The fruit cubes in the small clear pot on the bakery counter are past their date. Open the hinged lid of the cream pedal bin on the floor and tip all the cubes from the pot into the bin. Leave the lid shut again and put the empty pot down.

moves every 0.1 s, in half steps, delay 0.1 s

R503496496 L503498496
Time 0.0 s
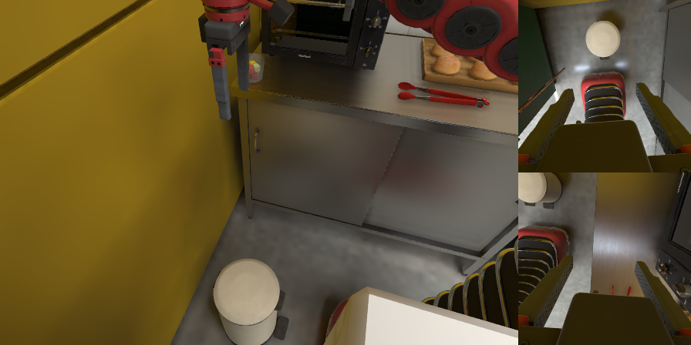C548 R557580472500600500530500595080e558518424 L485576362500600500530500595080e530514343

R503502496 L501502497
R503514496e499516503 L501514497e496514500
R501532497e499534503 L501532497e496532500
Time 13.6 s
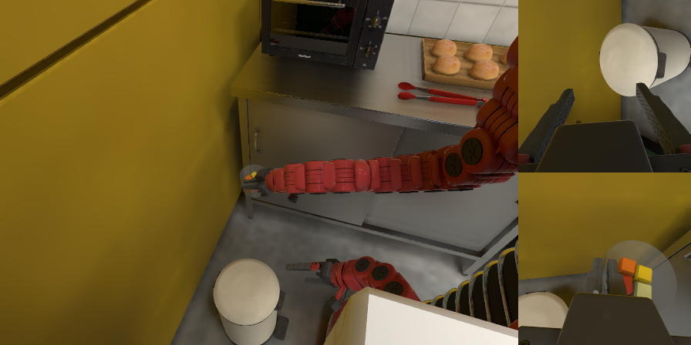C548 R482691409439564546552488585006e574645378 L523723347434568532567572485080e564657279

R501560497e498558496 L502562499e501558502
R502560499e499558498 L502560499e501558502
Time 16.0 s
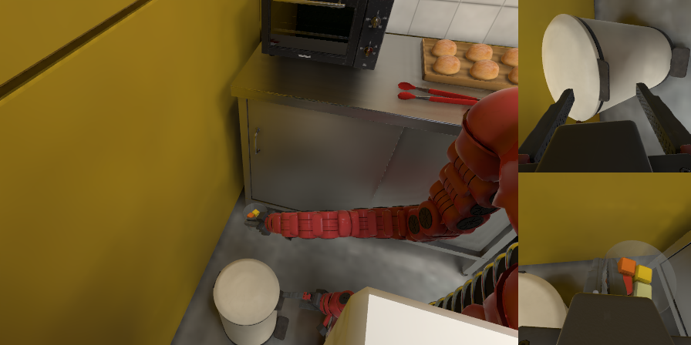C548 R482743409439564546552488585006e574698378 L523776347434568532568572485080e564710279

hold
hold
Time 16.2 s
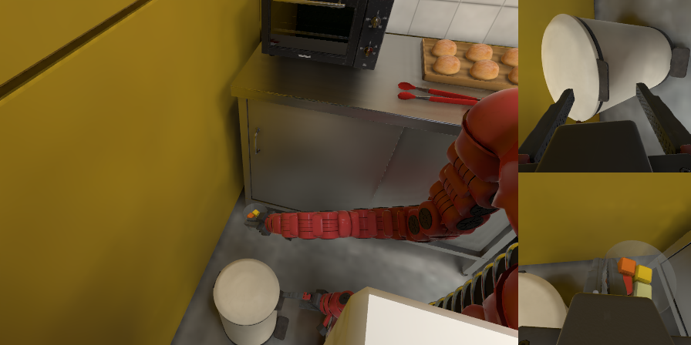C548 R482744409439564546552488585006e574698378 L523776347434568532568572485080e564710279

hold
L482506505498500501500
L465514510496500505500
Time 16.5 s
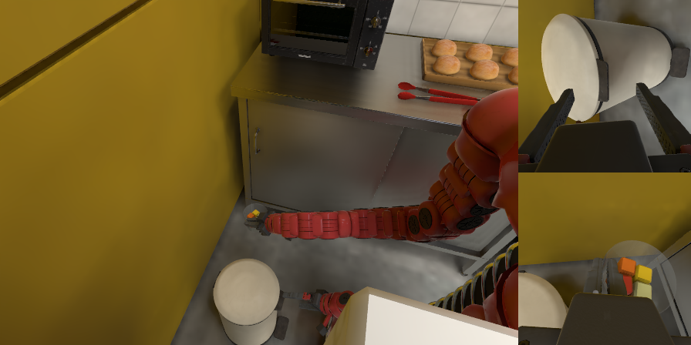C548 R482744409439564546552488585006e574698378 L523776347434568532568572485080e564710279

L447520515494500506500
L442522518494500506500
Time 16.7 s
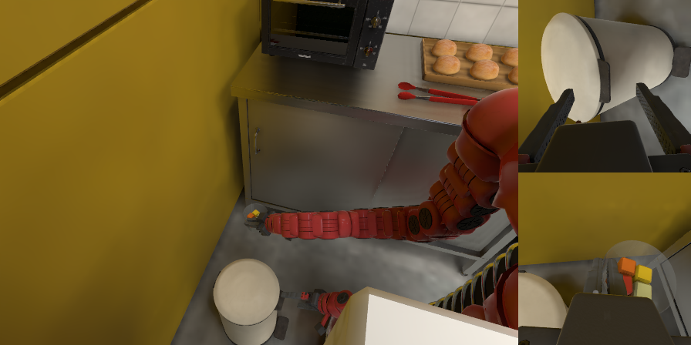C548 R482744409439564546552488585006e574698378 L520777348434568531567573484080e563710281

L441520517493500504500
L448518517493500504500
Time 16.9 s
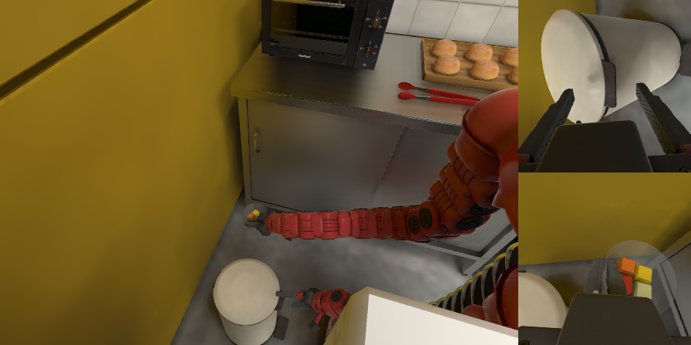C548 R482744409439564546552488585006e574698378 L515779349432567530565574482080e562711284

L456516511
L466506509497500504500
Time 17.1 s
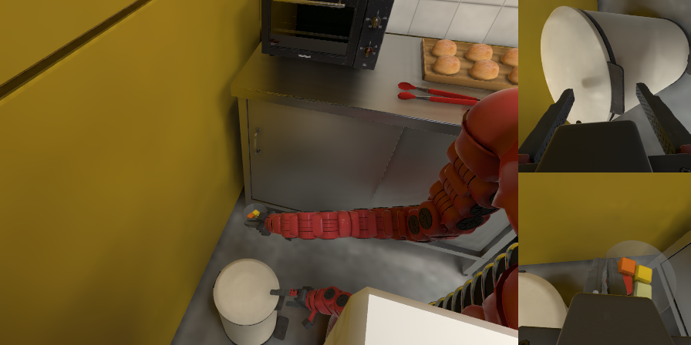C548 R482744409439564546552488585006e574698378 L510781351432567529565574481080e561711288

L475484509499498503500
L482458505499498503500
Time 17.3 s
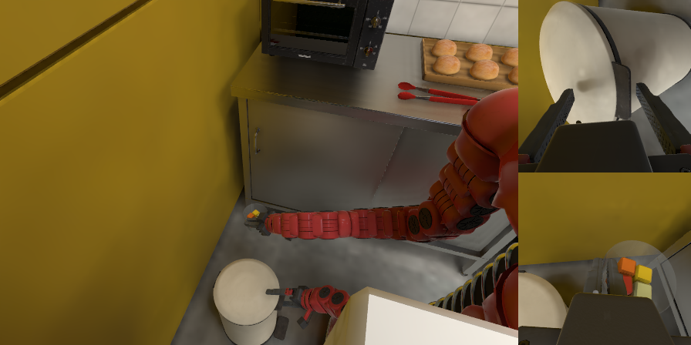C548 R482744409439564546552489585006e574698378 L507782352431567528564574480080e560711290

L487428505499498503500
L484406504497498504500
